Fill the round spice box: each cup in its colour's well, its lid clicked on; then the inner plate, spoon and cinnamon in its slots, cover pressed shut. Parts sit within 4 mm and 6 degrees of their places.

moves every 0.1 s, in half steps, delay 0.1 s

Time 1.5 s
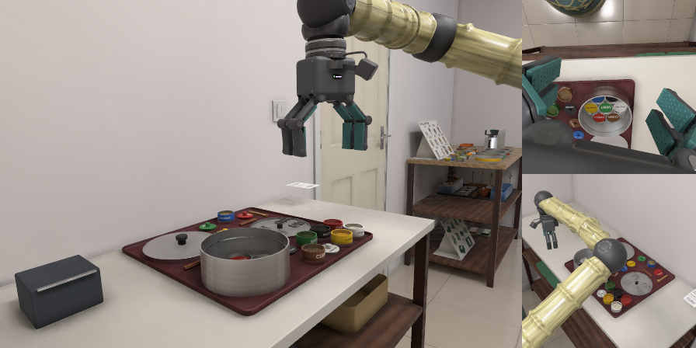C510 R525517393500600500412500453112e609458479

hold
B501500504
B502500513
B504500527
R498500496 B506500540
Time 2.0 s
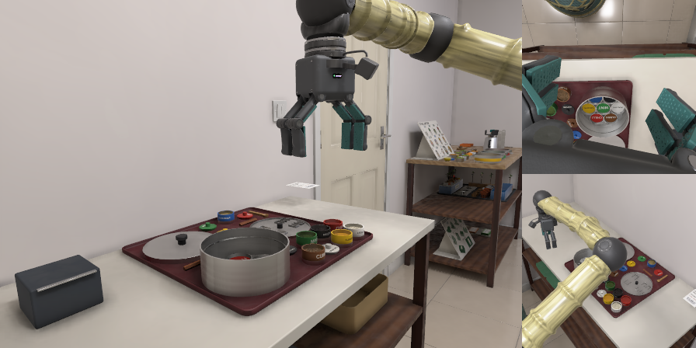C510 R524517390500600500413500450112e607458478

B508500551
B510501560
B511501567
B512501572
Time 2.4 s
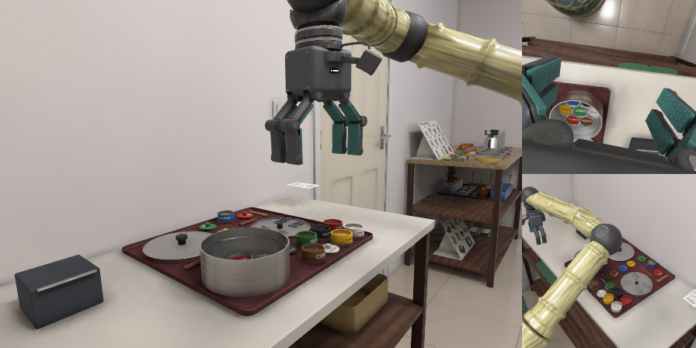C510 R518517368500600500424500435112e581458470

R499500498 B512501575
B512501574
B512501572
R502500499 B511501567
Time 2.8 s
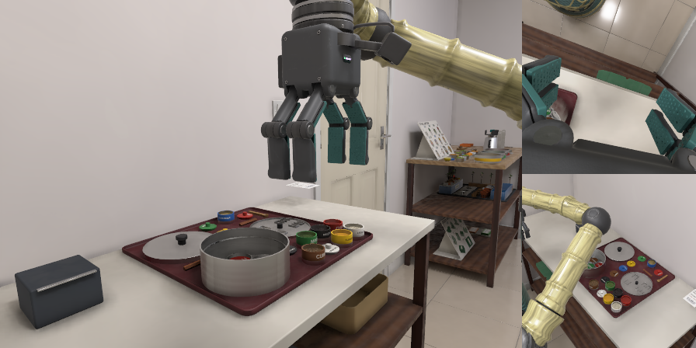C510 R516517344500600500439500421112e560458458

B509501560
B508501551
R501500502 B507500539
B505500527
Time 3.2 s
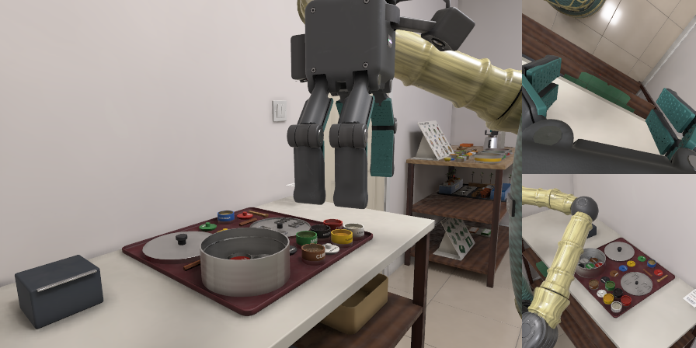C510 R518517322500600501454501411112e538458440

B502500514
R501498502
hold
hold
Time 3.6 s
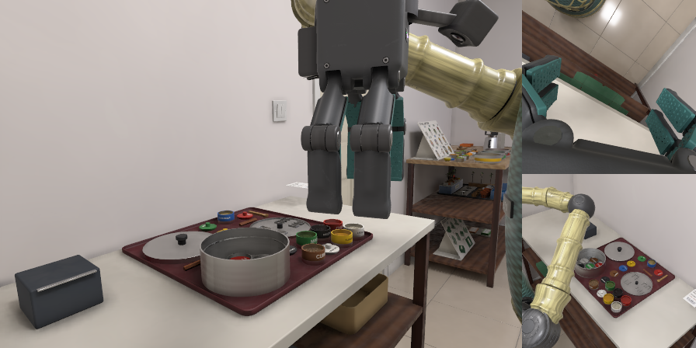C510 R519517320500600500457500410112e536458438

hold
hold
hold
hold
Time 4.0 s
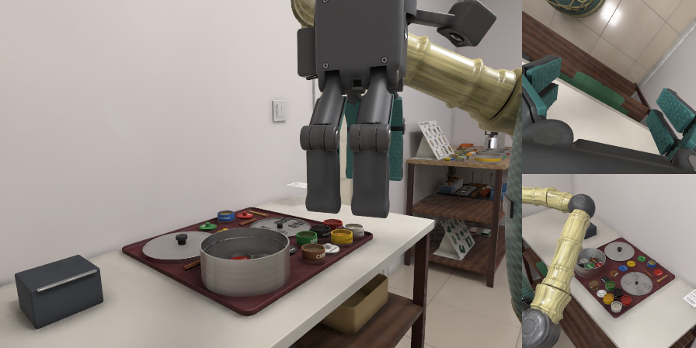C510 R519517320500600500456500410112e536458438

hold
hold
R499502512500498500460
R500508527500496500460
R497516551500492500460
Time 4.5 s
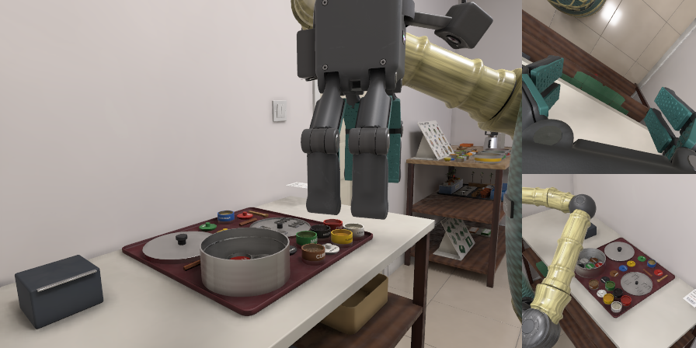C510 R519518322500600500458500409089e536458441

R497520572500490500460
R496524588500488500462
R496526597500486500500
R497530601500484500500
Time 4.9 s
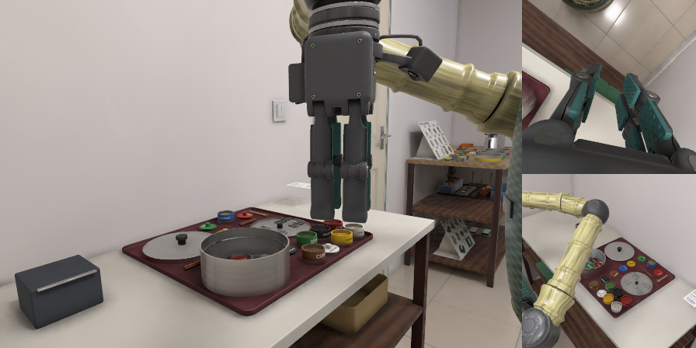C510 R518523341500600500466500406030e538463459

R495530602500484500500
R495530602502486499500
R494528600502486499500
R497528598502484499500
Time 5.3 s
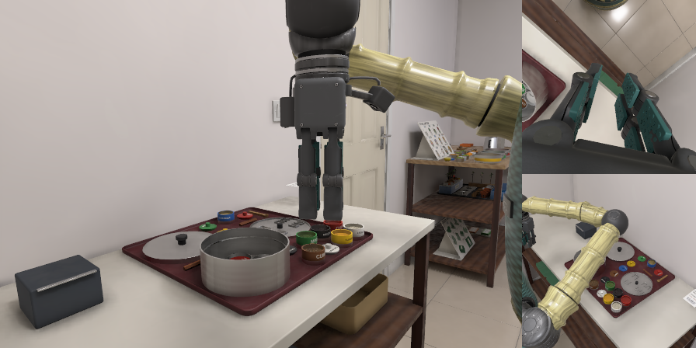C510 R517529360500600500476500403030e542468475

R497530601502484499500
R496528599500486500500
R496528599500486500500
R496528599502486499500e546538580
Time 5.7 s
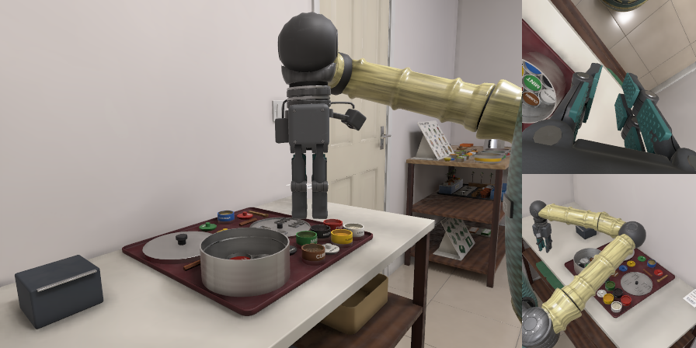C510 R516536385500600499489499401030e553477500

R496530599502484499500
R494530600503484501500
R497528601503486501500
R497528598500486500500
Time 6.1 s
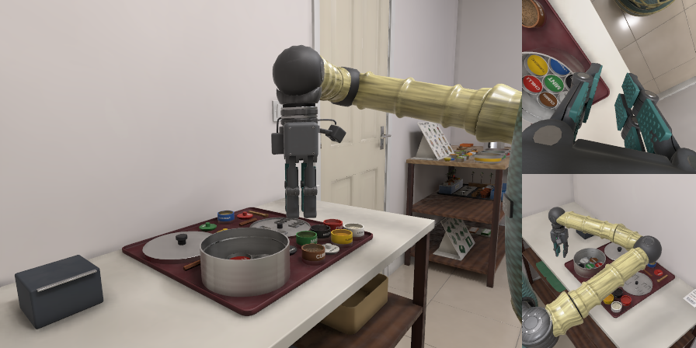C510 R515543407500600500500500400030e565485516

R495530598500486500500e563534564
R494530600502486499500e563536560
R496528599502484499500e565530556
R496528597502484499500e565526552
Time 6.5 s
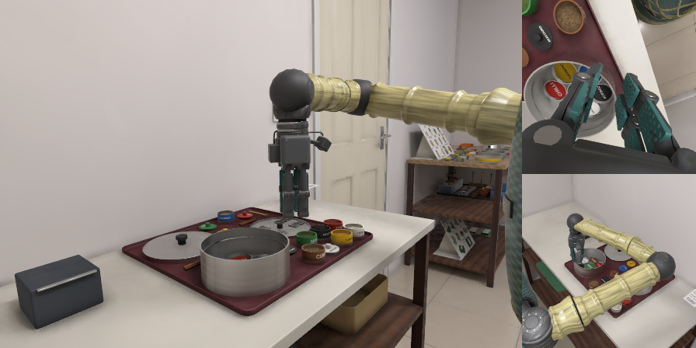C510 R514550429500600499512499401030e580492530

R496528599501486502500e568528548
R494530600501486502500e569526545
R496530599502486499500e563526539
R495526590502486499500
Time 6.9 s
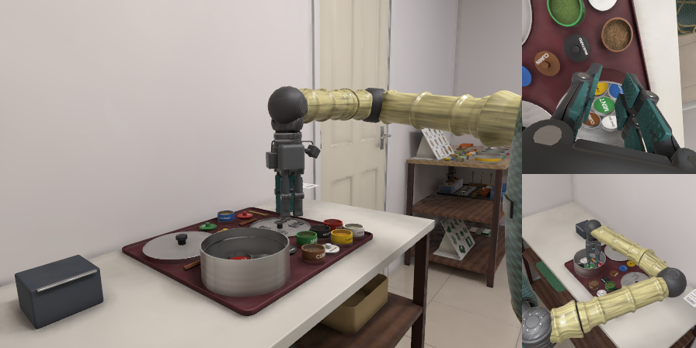C510 R514555449500600499522499402030e591497538

R496522579503488501500
R497514556501492502500
R499510532500494500500
R498506514
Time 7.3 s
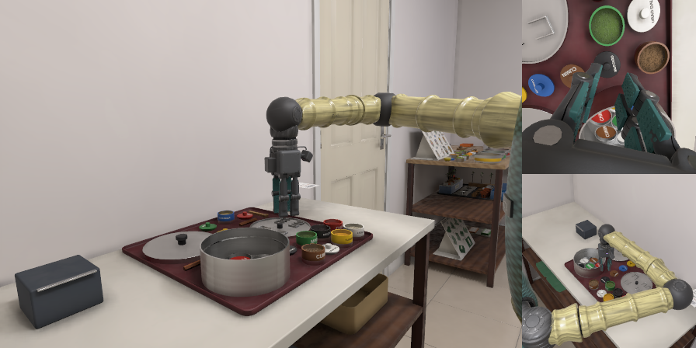C510 R513560465500600499530499405030e603501544

hold
hold
hold
hold
hold
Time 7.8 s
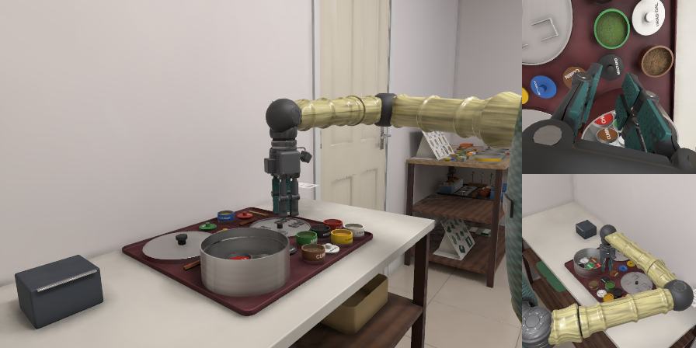C510 R513560465500600500530500405030e603501544

R501498497
hold
R499498498
R499500498
hold
R499502498500504500500
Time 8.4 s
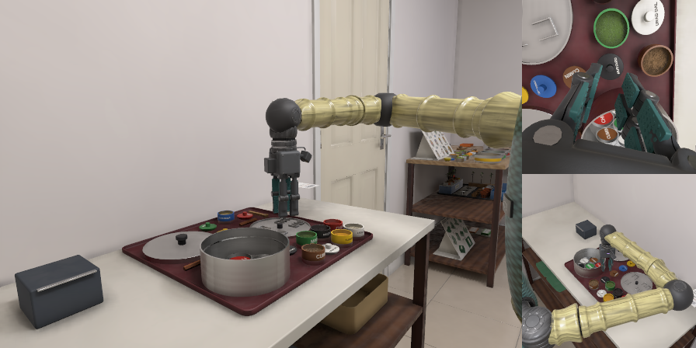C510 R513560465500600500530500405030e603501544

R499506498500526500500
R499514498500550500500e497508499
R501518497500564500500e497510499
R501520497500570500500e497508499
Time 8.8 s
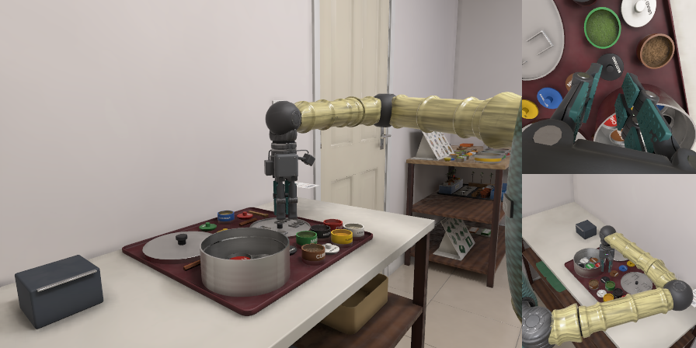C510 R513563465500600500498500400030e602502544

R499520498500572500500e497506499
R499520498500572500500e497506499
R499522498500574500500e497506499
R501522497500574500500e497506499
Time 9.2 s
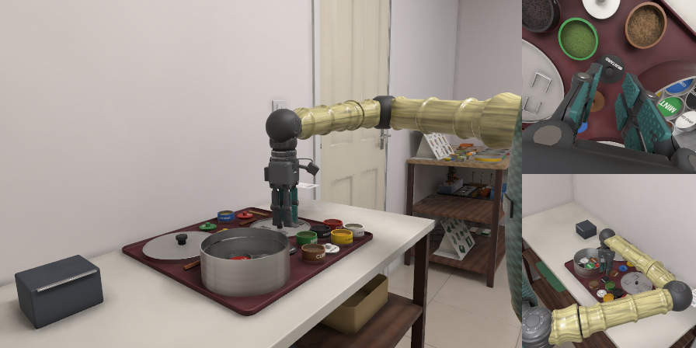C510 R513568464500600500446500416030e602503544

R501520497500574500500e497508499
R499520498500572500500e497506499
R499520498500568500500e497506499
R499516498500558500500e497508499
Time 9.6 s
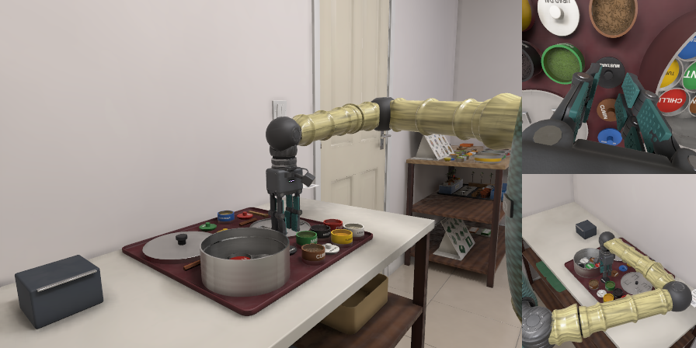C510 R513572464500600500413500451030e601504544

R502510499500534500500
R502504499500512500500
hold
R499498498
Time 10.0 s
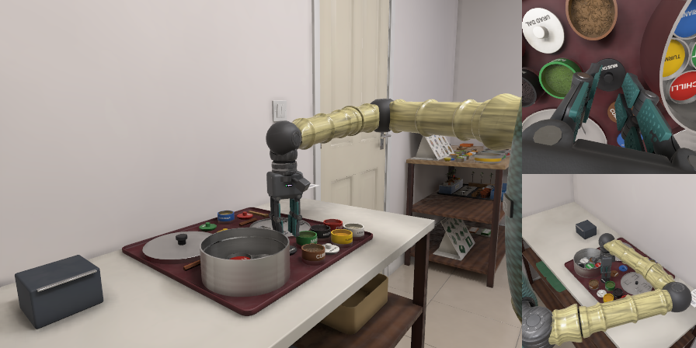C510 R513574464500600500404500470030e601505544

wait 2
R500510500500500500494
R500522500
R500536500
R500542500
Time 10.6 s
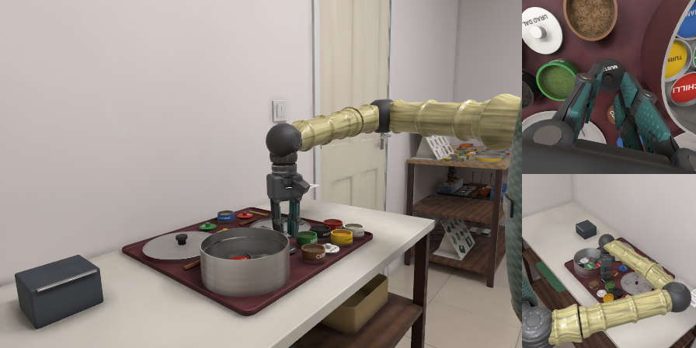C510 R513576464501600500404501470024e601506544

R502534499
R502520499
R500508500
R499502498
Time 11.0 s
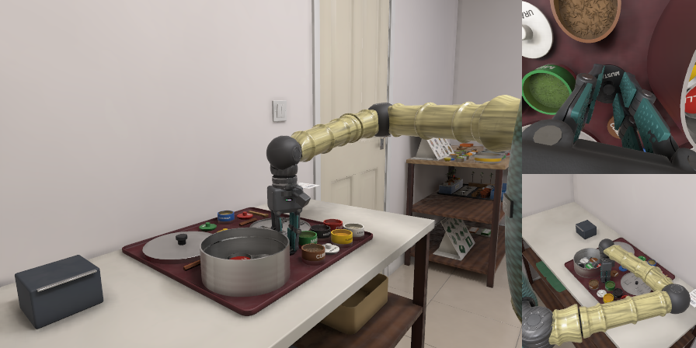C510 R513583464501600500404501470024e601509544

hold
R500500500500500500476
hold
hold
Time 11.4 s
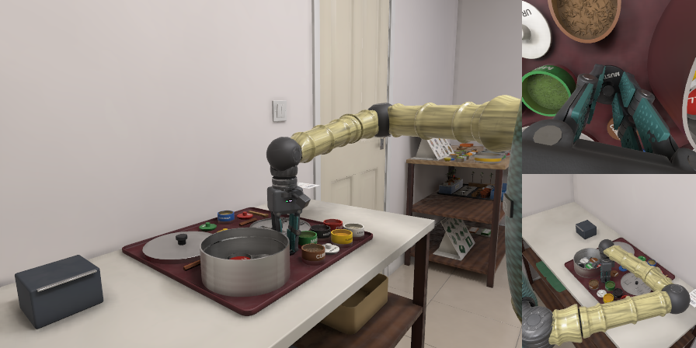C510 R513584464500600500404500470014e600509544

hold
R499492498
R499480498
R503462501e505490502
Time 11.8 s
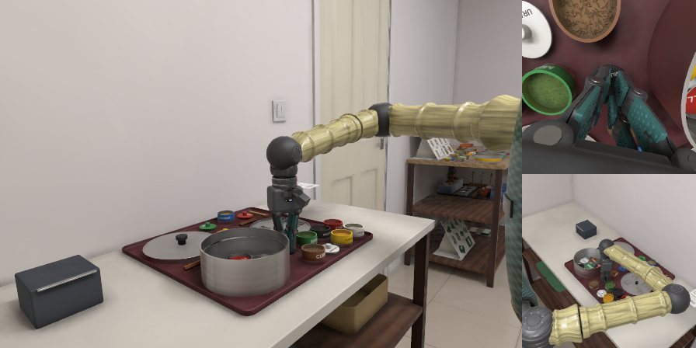C510 R513583464500600500404500470009e601509544

R507444505
R522444516
R540456533
R559476553
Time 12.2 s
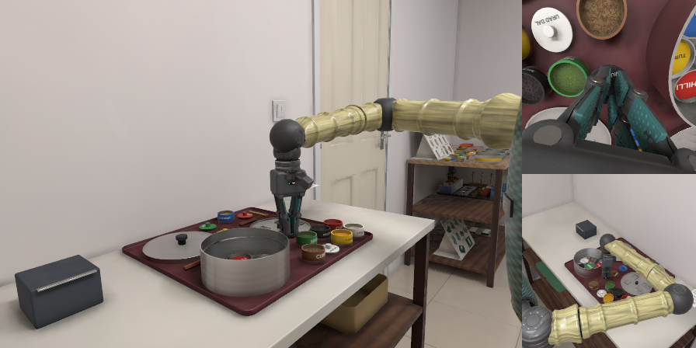C510 R517571468500600500404500470009e608504546

R574490563e597502530
R576494564e602506528
R571496558502500499500e598506523
R556498547e574504513
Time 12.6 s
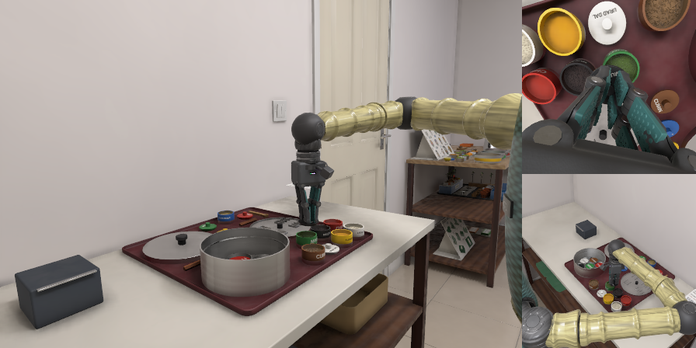C510 R532569480500600500404500470009e624504551

R536498531e549504508
R517500516
R507500505
R502500499
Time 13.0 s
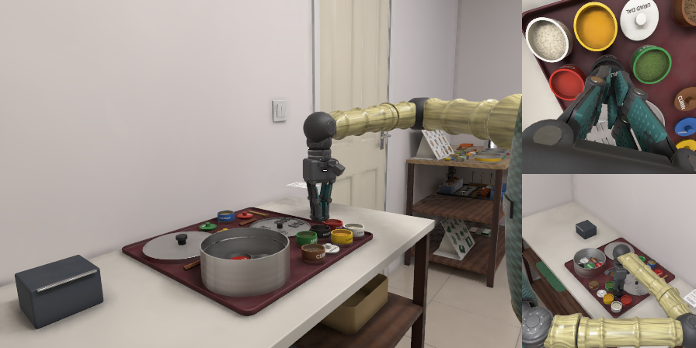C510 R539569486500600500404500470009e637505554

hold
hold
R499514498
R501528497
R501536497
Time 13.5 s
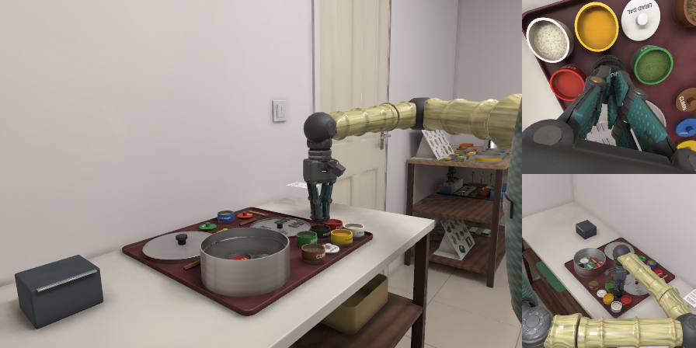C510 R539571486500600500404501470009e637506554

R500536500
R500534500
R501530497
R499528498
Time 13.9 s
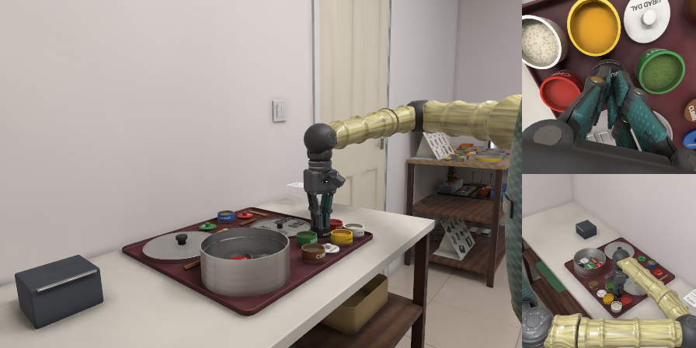C510 R539577486500600500404500470009e637508554

hold
hold
R500516500
R500500500
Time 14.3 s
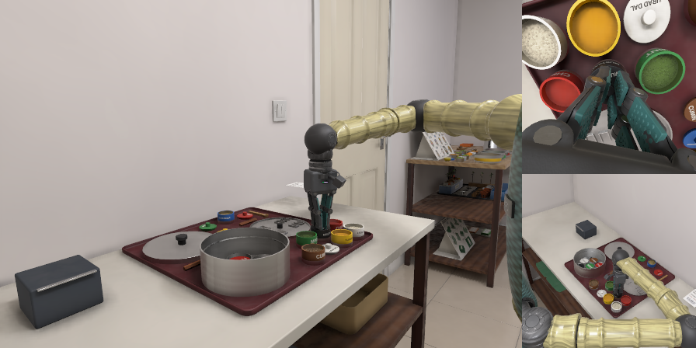C510 R539577486500600501404500470009e636507554

R499470498e503496501
R497440495
R486428478
R471434457
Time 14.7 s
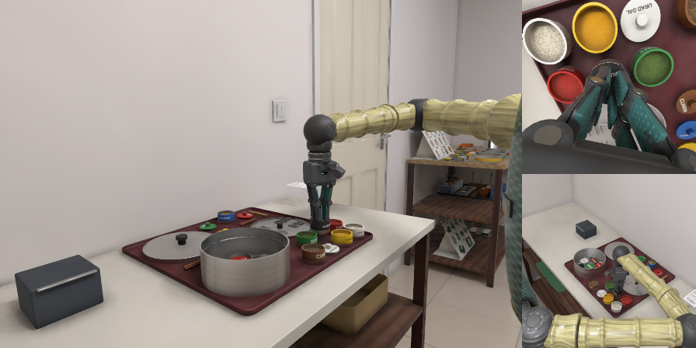C510 R538567484500600500405500470009e635504553

R452456435
R441470418e397480475
R438478411e388484466
R437480409e393482464
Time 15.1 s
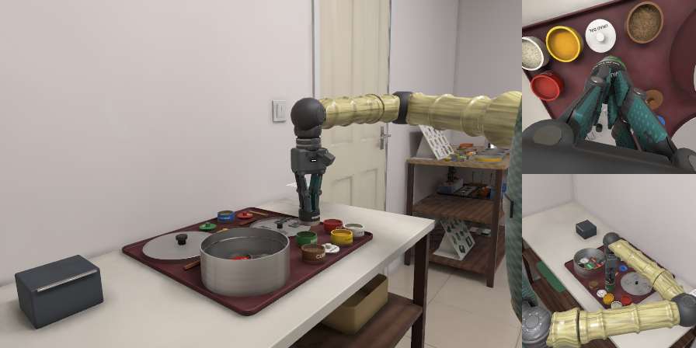C510 R528559470501600501405501470009e620500550

R438478411e394484456
R438478411
R437480409
R437484409
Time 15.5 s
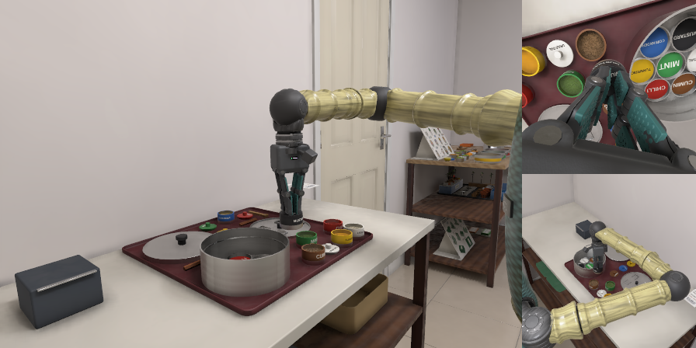C510 R514555451501600501404501470009e596496540

R437488409e408488440
R438494411e410496436
R440502416e417502437
R447506424
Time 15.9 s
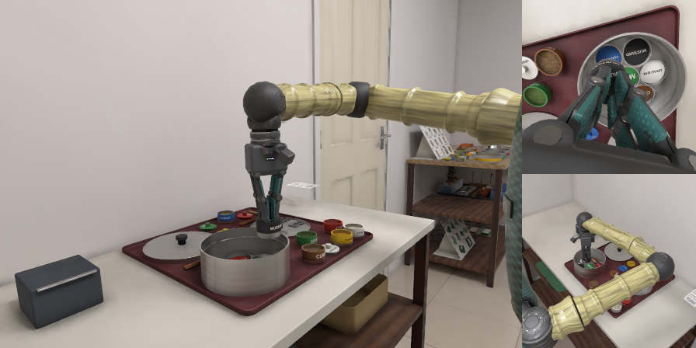C510 R498553429501600501404501470009e571492523

R462506445
R479504468
R492500489
hold
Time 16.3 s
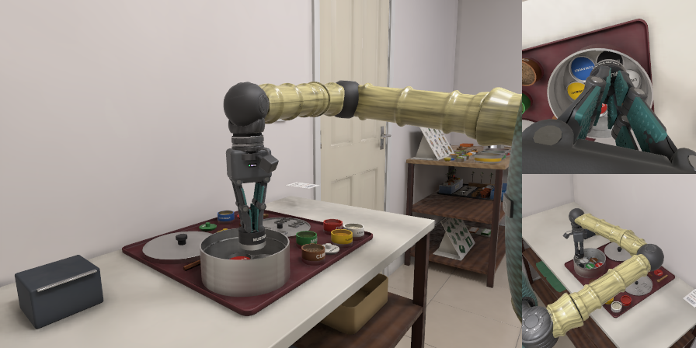C510 R492554421500600501404501470009e563492517

R500500500
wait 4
R501500502
hold
hold
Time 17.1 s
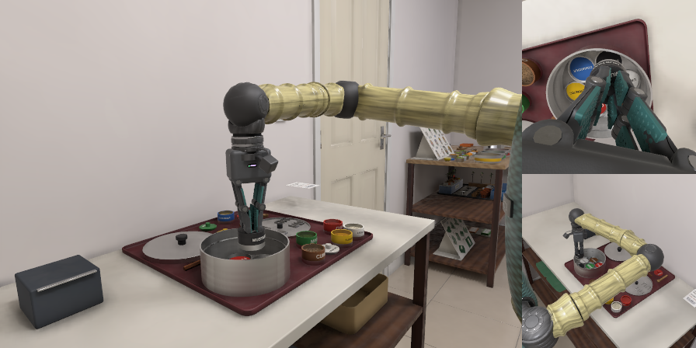C510 R492554421500600501404500470009e563492517

hold
R502514499499500498500
R502532499
R500556500
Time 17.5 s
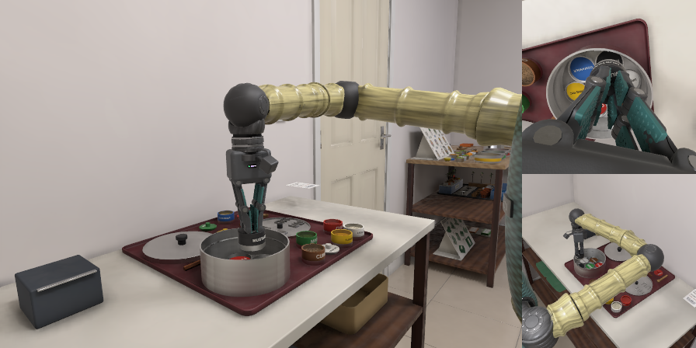C510 R492556421501600500405501470009e563494517

R499572498e495544503
R501570497
R500556500
R500538500
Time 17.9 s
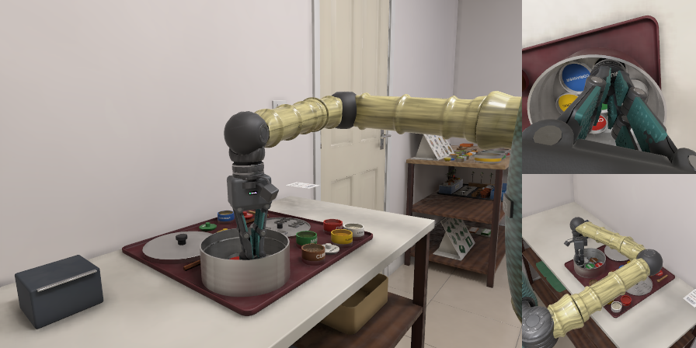C510 R492571421501600500404501470009e562502517

R502526499
R502514499
R500504500
hold
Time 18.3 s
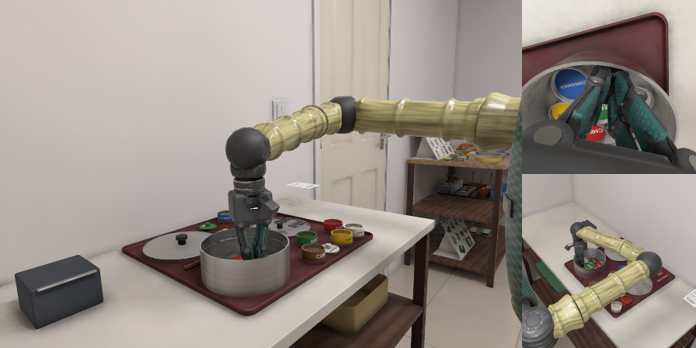C510 R492575421501600500404501470009e562504517

hold
R500504500500500500510
R500504500500500500508
hold
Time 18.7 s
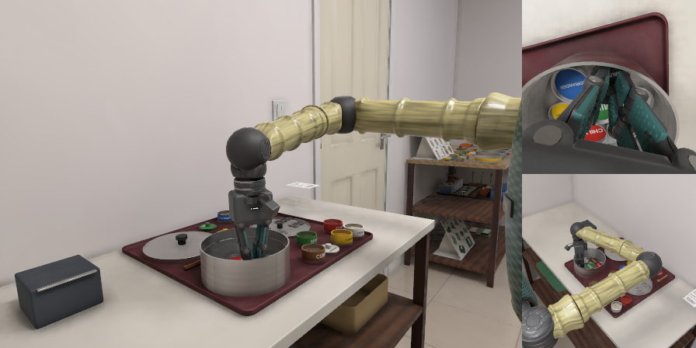C510 R493575421501600500404501470017e562504517

hold
R497496499
R498484501
R499470512500494500500
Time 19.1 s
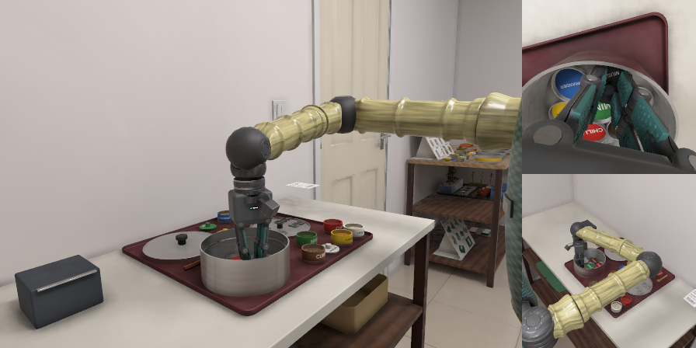C510 R492575421501600500404501470017e562503517

R503462532500482500500
R506464558500468500513
R509474586500454500500e558498551
R508482602500446500500e568504557
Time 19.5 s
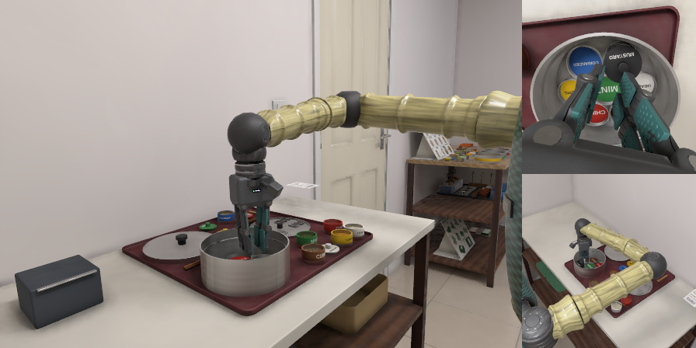C510 R493567433501600500414501449030e570500524

R509484608500444500500e568504552
R509486608502442499500e569502550
R509492608502440499500e566506544
R509498604500440500500e563506539
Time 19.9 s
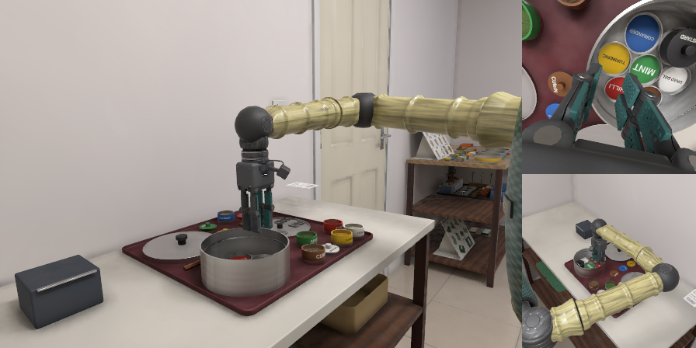C510 R496564457501600500444501417030e585501535

R508504597500444500500e559510535
R507516578502454499500
R503532553503468501500
R501540529503482501500
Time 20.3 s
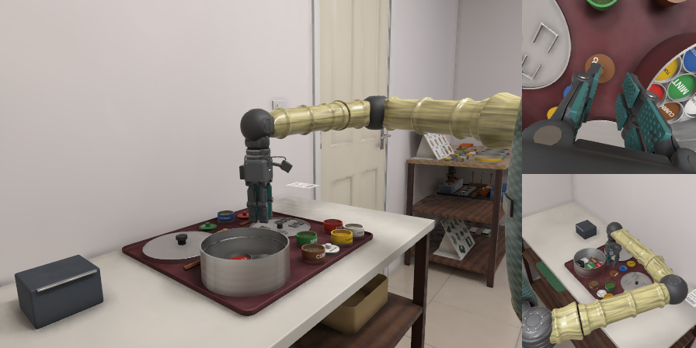C510 R497568474500600500475500403030e596504541

R502538512
R501524502
R499510498500500500500
hold
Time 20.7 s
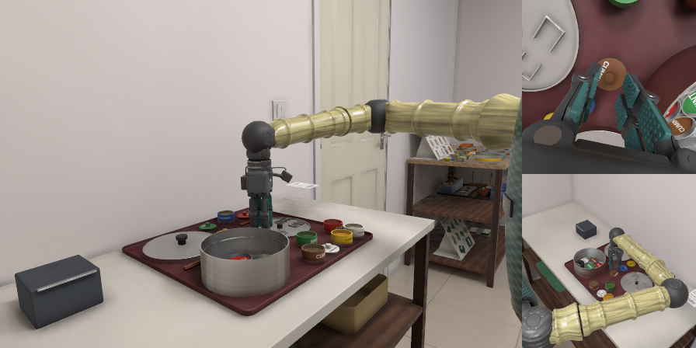C510 R497574476500600501478501402030e596506542

hold
hold
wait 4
R501510497500500500494
R502522499
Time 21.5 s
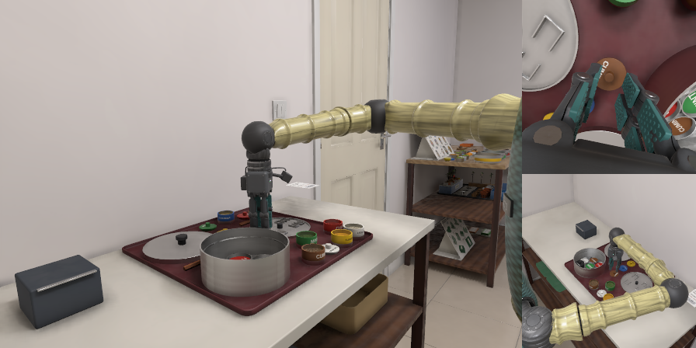C510 R497574476500600501478501402027e596506542

R502536499
R500544500e501526502
R500536500
R500520500
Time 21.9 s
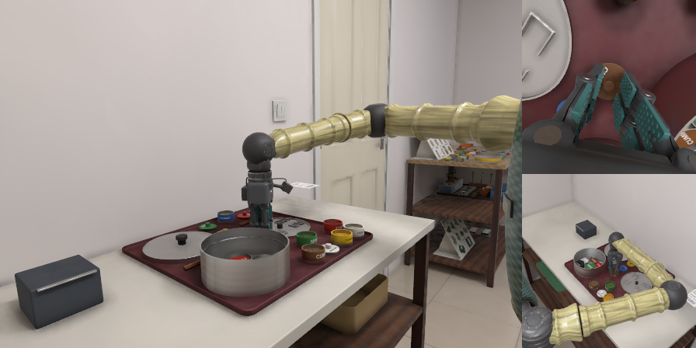C510 R497583476501600501478501402024e596511542

hold
R501502497
R499500498500500500476
R500500500
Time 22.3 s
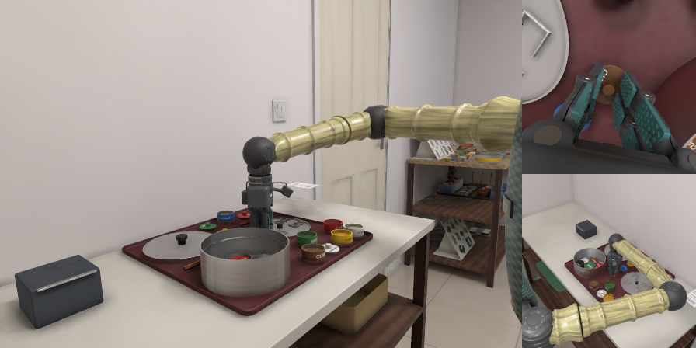C510 R497583476501600501478501402023e596511542

hold
hold
R501498497
R501488497
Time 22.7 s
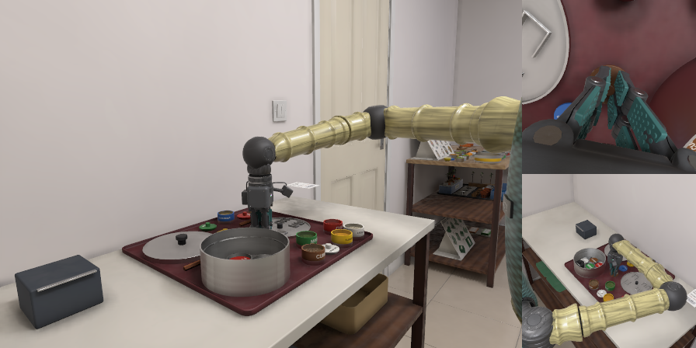C510 R497583476501600501478501402009e596511542

R506478495
R524468481
R542462464
R559464449e518488509
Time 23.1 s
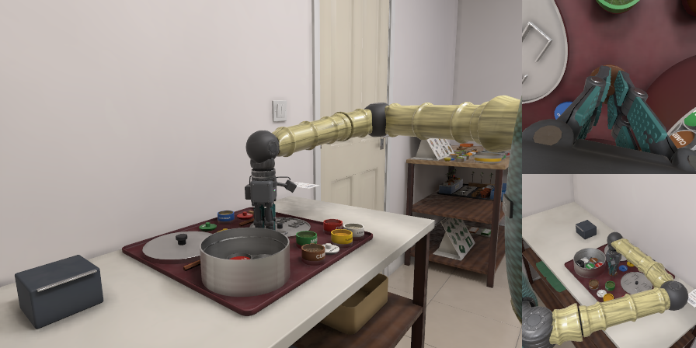C510 R502577472500600501478501402009e598507542

R571474438
R575480436
R575480436
R570480441e504490500
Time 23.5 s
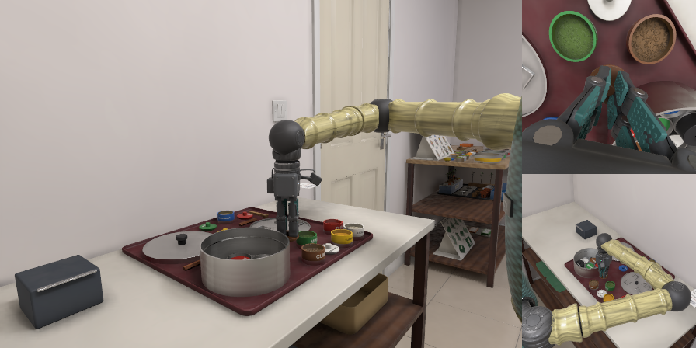C510 R518572458500600501478501402009e601505544

R561482448e503496501
R541488463
R525492478
R512498489
